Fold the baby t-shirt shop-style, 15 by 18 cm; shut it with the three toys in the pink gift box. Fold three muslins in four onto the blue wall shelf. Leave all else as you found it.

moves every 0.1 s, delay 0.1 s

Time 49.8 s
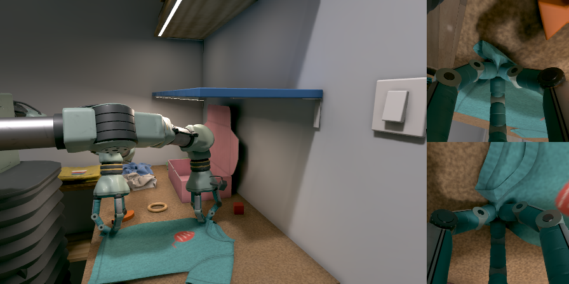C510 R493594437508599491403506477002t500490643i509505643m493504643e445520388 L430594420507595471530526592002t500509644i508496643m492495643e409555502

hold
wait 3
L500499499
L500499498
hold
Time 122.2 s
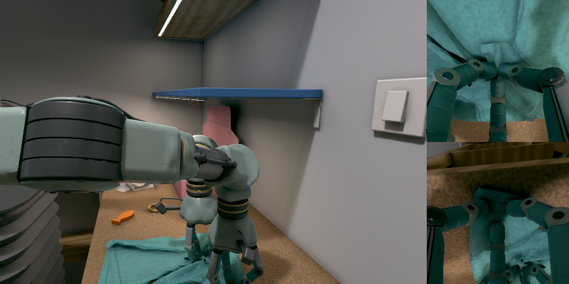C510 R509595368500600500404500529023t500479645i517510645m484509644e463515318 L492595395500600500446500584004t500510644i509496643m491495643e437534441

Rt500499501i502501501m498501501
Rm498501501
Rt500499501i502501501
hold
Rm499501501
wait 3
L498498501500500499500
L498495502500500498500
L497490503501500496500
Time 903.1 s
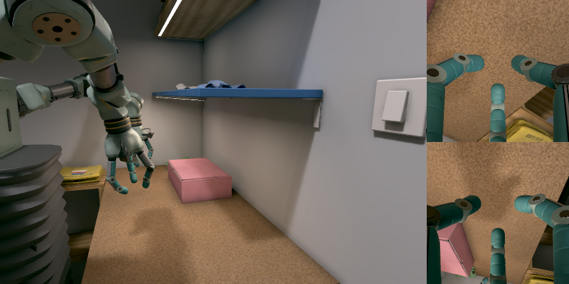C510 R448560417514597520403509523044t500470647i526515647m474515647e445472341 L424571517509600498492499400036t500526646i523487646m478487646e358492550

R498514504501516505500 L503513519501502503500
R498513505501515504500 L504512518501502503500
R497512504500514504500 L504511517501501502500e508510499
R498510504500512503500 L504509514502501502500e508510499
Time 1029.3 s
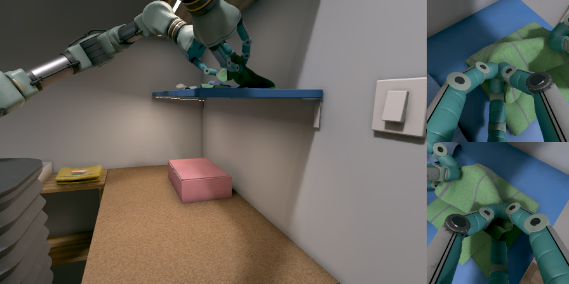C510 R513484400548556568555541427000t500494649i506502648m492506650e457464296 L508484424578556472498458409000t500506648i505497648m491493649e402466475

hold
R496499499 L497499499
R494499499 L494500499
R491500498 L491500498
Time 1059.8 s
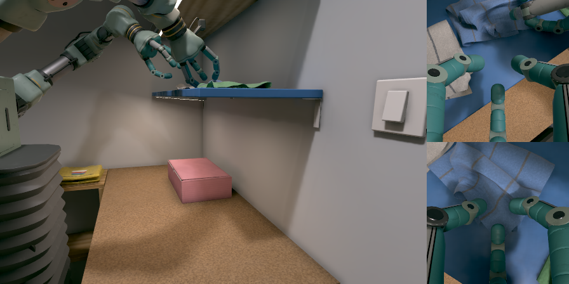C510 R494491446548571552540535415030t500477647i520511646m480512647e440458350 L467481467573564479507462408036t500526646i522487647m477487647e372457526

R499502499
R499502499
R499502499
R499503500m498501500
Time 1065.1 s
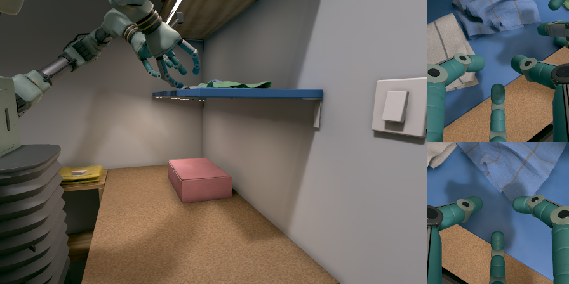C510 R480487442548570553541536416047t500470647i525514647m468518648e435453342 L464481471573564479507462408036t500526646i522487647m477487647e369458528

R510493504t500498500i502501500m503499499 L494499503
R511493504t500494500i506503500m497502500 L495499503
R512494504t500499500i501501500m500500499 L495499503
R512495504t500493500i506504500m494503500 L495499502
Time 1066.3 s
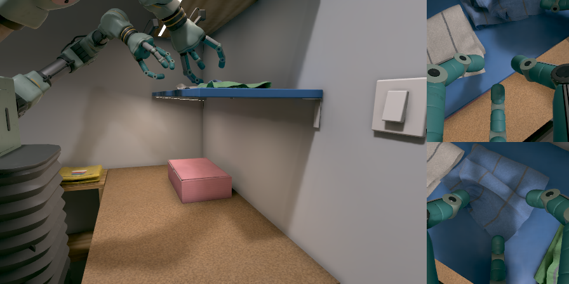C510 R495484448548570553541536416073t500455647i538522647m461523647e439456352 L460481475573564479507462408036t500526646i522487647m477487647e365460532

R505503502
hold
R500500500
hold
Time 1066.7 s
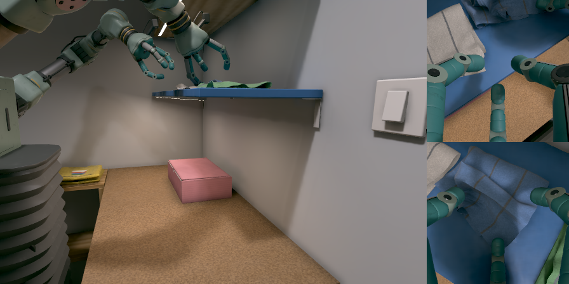C510 R497486449548570553541536416081t500451647i542524647m458525647e440458354 L459481475573564479507462408036t500526646i522487647m477487647e364460532

R499499499
hold
hold
hold
R499498498
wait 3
R498499498
R498500498
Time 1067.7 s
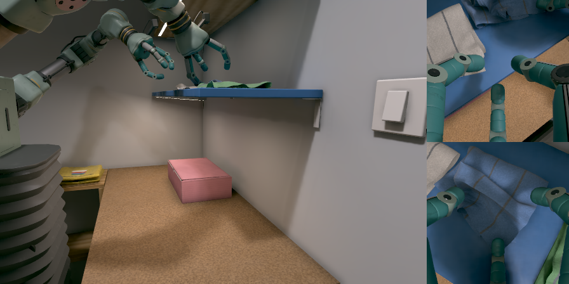C510 R497486449548570553541536416082t500451647i542524647m458525647e440458354 L459481475573564479507462408036t500526646i522487647m477487647e364460532

R499501499
R499502499
R499503499
R499503499
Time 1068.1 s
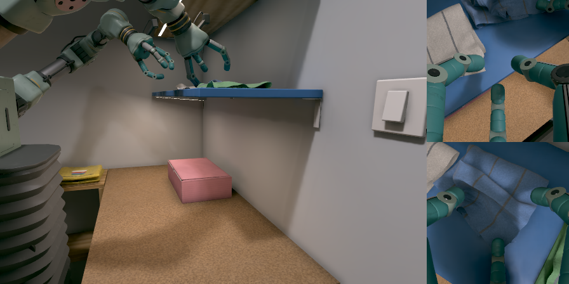C510 R497486449548570553541536416082t500451647i542524647m458525647e440458354 L459481475573564479507462408036t500526646i522487647m477487647e364460532

R499502499
R498502499
R499499499
hold
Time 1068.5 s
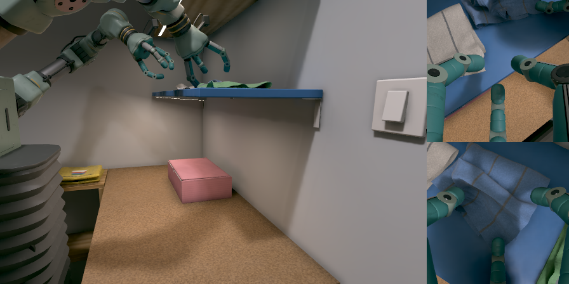C510 R497487449548569553541536416080t500451647i542524647m460524646e441458353 L459481475573564479507462408036t500526646i522487647m477487647e364460532

Rm497501501
Rm498501500
Rm498501500
Rm497501500
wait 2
R498500499
R498501499m497501500
hold
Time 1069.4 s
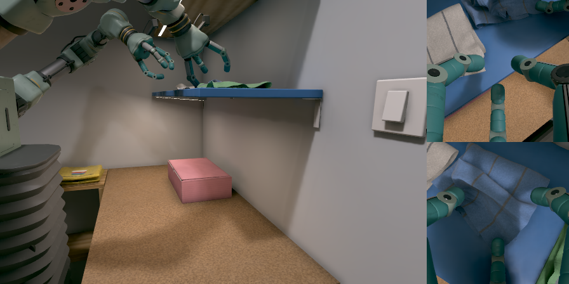C510 R497487449548570553541536416081t500451647i542524647m458524647e441458354 L459481475573564479507462408036t500526646i522487647m477487647e364460532

hold
R498501499m496502501
R496502498m495502501
R494502498
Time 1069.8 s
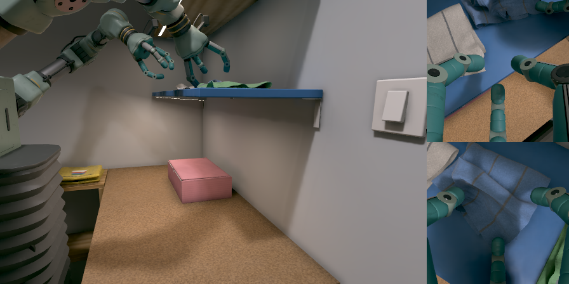C510 R497487449548569553541536416080t500451647i542524647m460524647e441458353 L459481475573564479507462408036t500526646i522487647m477487647e364460532

R493502497m493503500
R492501497m492503500
R492501497m491504500
R492501497m490504500
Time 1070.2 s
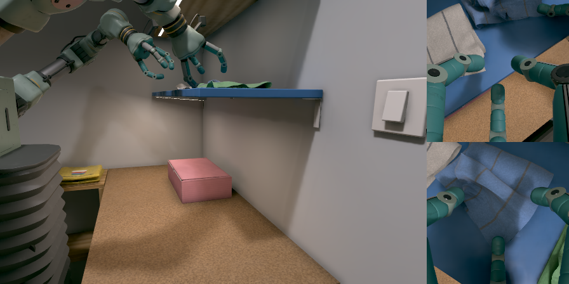C510 R494488448548569553541536416079t500451647i542524647m461523646e440458352 L459481475573564479507462408036t500526646i522487647m477487647e364460532

R492501496m489504500
hold
Rm488505501
hold
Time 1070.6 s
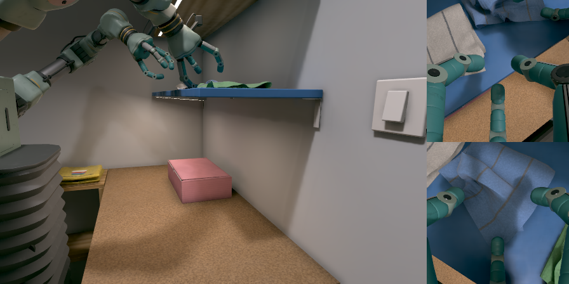C510 R492488447548569553541536416080t500451647i542524647m460523646e439457350 L459481475573564479507462408036t500526646i522487647m477487647e364460532

Rm488506500
Rm488507500
hold
R498502499m487507500
R496502498m487507500
R493502497m486507500
R490502496m486507500
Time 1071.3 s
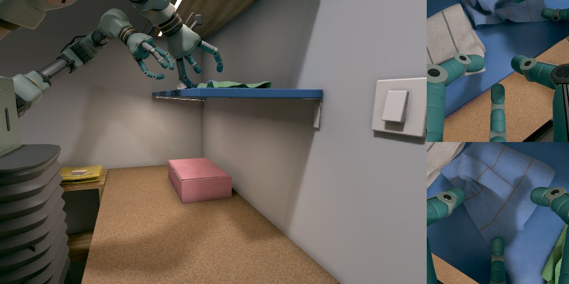C510 R492487447548569553541536416080t500451647i542524647m459523647e439457350 L459481475573564479507462408036t500526646i522487647m477487647e364460532

R488502495
R487503495m486508500
R486503495
R486503495m485508500
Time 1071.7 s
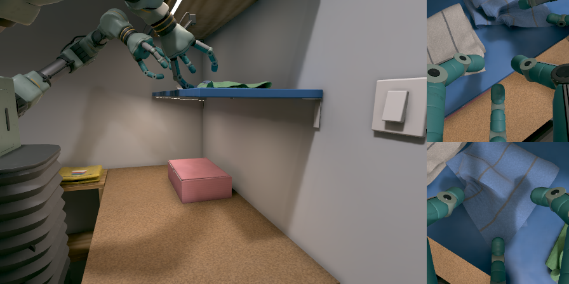C510 R488487446549569553541536416081t500451647i542524647m459524647e438456348 L459481475573564479507462408036t500526646i522487647m477487647e364460532

R486503495m484507499
R486503495
R487503495
R487503495m483507499
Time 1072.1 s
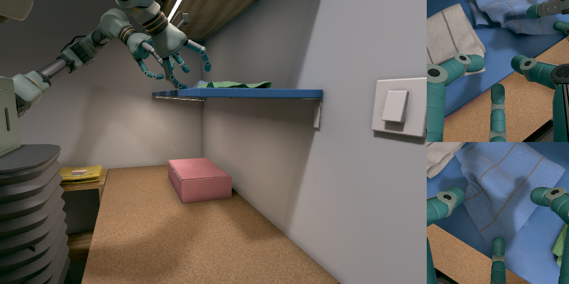C510 R483487445549569553541536416081t500451647i542524647m459525646e437455345 L459481475573564479507462408036t500526646i522487647m477487647e364460532

R488503495
R491503496
R494503498
hold
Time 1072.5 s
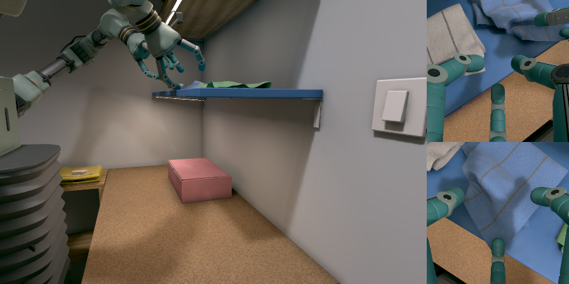C510 R479487443549569553541536416081t500451647i542524647m458524646e436454343 L459481475573564479507462408036t500526646i522487647m477487647e364460532

R498503499
Rm484507500
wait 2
R499502499
R499500499
R500497499
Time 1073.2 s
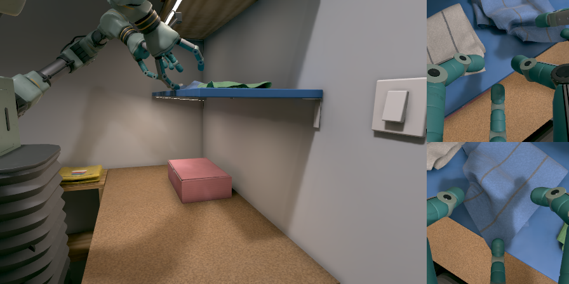C510 R479487443548569553541536416082t500451647i542524647m457525647e435454343 L459481475573564479507462408036t500526646i522487647m477487647e364460532

R500495499m485506499
R501495500
R503496501m491504499
R506498502m495503500
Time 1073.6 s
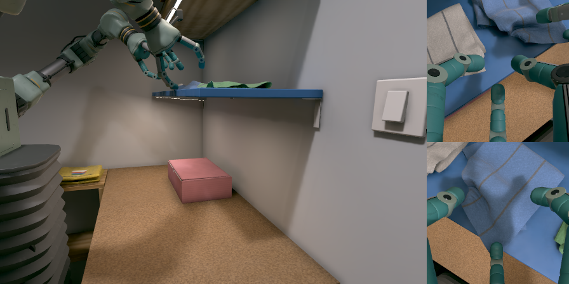C510 R480485443548570553541536416088t500451647i542524647m448528647e435453344 L459481475573564479507462408036t500526646i522487647m477487647e364460532

R510499504m499502500
R512499505m502501500
R513500505m504500500
R510500504m505499500
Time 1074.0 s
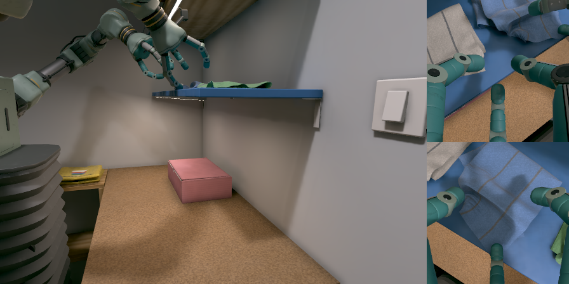C510 R484485445548570553541536416089t500451647i542524647m448529646e436454346 L459481475573564479507462408036t500526646i522487647m477487647e364460532

R507501502m506498501
R504504501m506497501
R501507500m506497500
R496506498
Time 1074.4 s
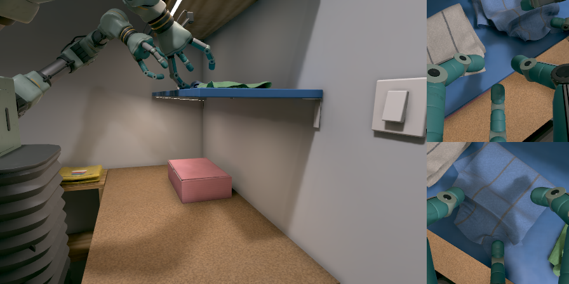C510 R487486446548570553541536416084t500451647i542524647m455526647e438455348 L459481475573564479507462408036t500526646i522487647m477487647e364460532

R492504496
R489501496m499500500
R487500496m497501500
R486499495m495502501
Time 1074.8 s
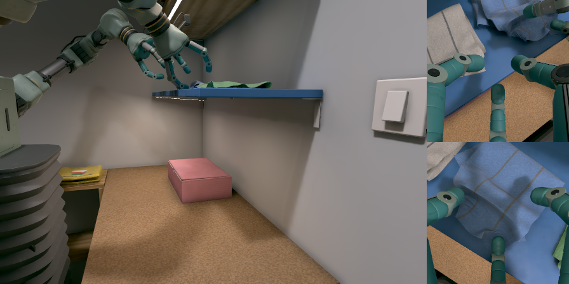C510 R484488445548569553541536416079t500451647i542524647m461523646e437455346 L459481475573564479507462408036t500526646i522487647m477487647e364460532

R487499495
R488499495m494503501
R490499496m493503500
R492496497
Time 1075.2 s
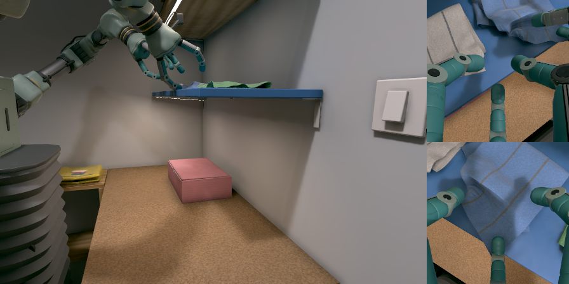C510 R479488444548569553541536416080t500451647i542524647m461523647e436454344 L459481475573564479507462408036t500526646i522487647m477487647e364460532

R494492498m492503500
R495491498
R494491498
R493493497m502499500
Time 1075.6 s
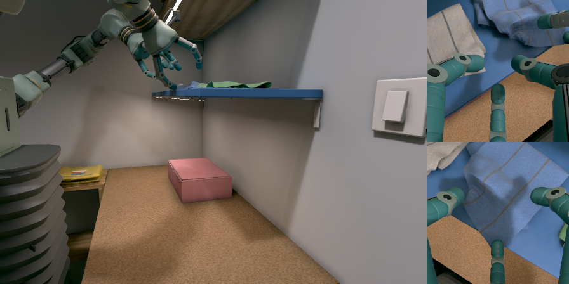C510 R478486443548570553541536416085t500451647i542524647m454526647e435453343 L459481475573565479507462408036t500526646i522487647m477487647e364460532

R493495497t500501500m504499500
R492496496m505498500
R492497496t500504500i495497500
R491497495t500501500i499499500e496496497
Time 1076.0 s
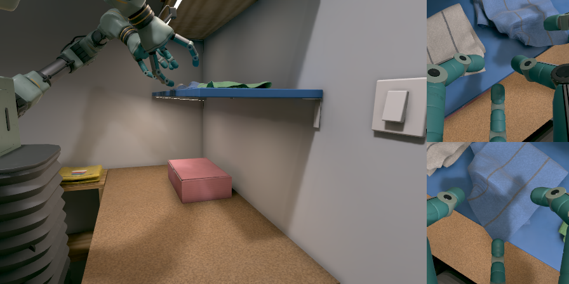C510 R475484442548569553541536416082t500451647i542524647m457525647e434452342 L459481475573564479507462408036t500526646i522487647m477487647e364460532

R490497495t500504499i495497499m504497499
R489497494t500500499i501500500m502499500
R489498494t500501500i499500500m501500500
R489498493i501501500m501500500
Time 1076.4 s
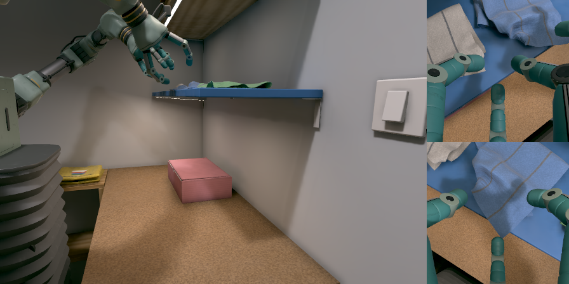C510 R472483441548569553541536416075t500454646i539522646m460523646e432450340 L459481475573564479507462408036t500526646i522487647m477487647e364460532

R487499493i499500500
R487499492t500504499i494497499m506497499
R486498492t500502500i499499500m502499500
R487498492t500505500i495497500m505497500
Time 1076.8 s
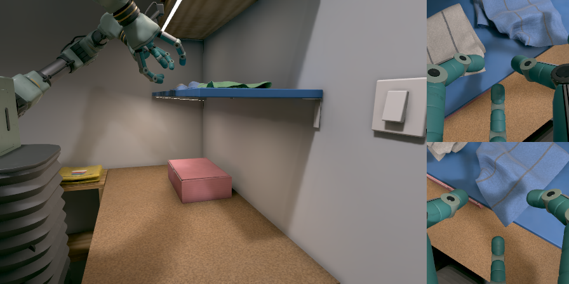C510 R467483438548569553541536416070t500456646i536521646m463522646e430450338 L459481475573564479507462408036t500526646i522487647m477487647e364460532

R488498493t500501500i500499500m500499500
R490499495i501500500m499500500
R493499497t500498500i502501500
Rt500499500
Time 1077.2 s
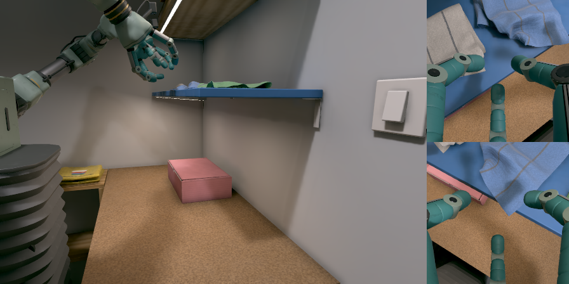C510 R463483436548569553541536416068t500458646i536520646m464521646e429449335 L459481475573564479507462408036t500526646i522487647m477487647e364460532

hold
hold
R498500498501498500500
R496502498502495499500i499500500m500500501
R494505497505490497500t500501500i500500501
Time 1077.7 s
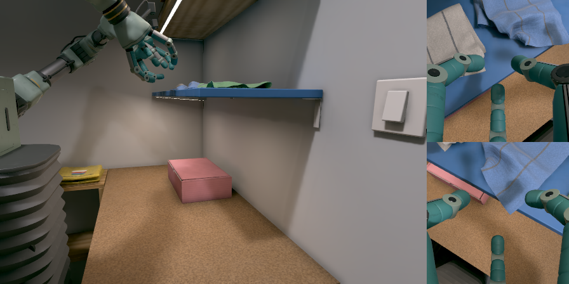C510 R463483436548569554542537417069t500457646i537521646m463521646e429449334 L459481475573564479507462408036t500526646i522487647m477487647e364460532

R493508498507486496500t500501500
R493511498508485495500t500504499i495497499m505497499
R494513498507487495500t500502500i499499500m502499500
R496513499505490496500t500503500i495497499m505498499
